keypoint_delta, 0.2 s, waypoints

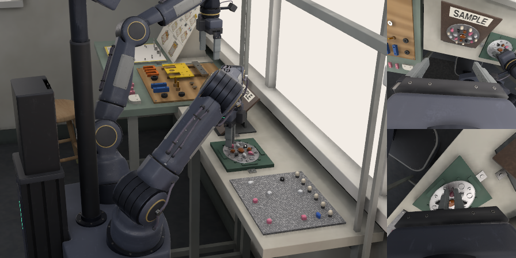R 122 824 1734, 0 100 0, 41 0 91, 11. L 59 598 1989, 0 100 0, 37 0 -93, 110. Base. Camera 857, 0 41 91, 100 -1 0

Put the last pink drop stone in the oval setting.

R500503502503499509495499489 L500500500500500500500500500 B500500500
